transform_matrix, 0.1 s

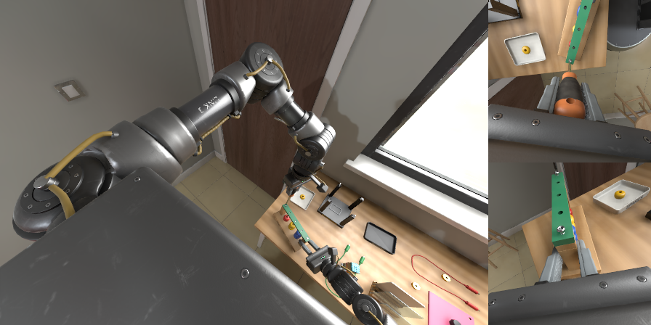R 414 -72 73, 43 77 -47, 87 -49 0, 24. L 495 73 270, 0 0 -100, -89 45 0, 32. Base. Camera 111 44 871, 50 36 -79, 59 -81 0
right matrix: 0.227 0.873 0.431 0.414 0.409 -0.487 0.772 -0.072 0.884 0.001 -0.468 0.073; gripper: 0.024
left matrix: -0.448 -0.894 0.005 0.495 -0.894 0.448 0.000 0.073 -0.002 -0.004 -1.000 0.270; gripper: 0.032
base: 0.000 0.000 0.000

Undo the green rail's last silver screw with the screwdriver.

right matrix: 0.225 0.874 0.431 0.414 0.410 -0.486 0.772 -0.072 0.884 0.003 -0.468 0.073; gripper: 0.018
left matrix: -0.744 -0.668 0.004 0.495 -0.668 0.744 -0.002 0.073 -0.002 -0.004 -1.000 0.269; gripper: 0.000
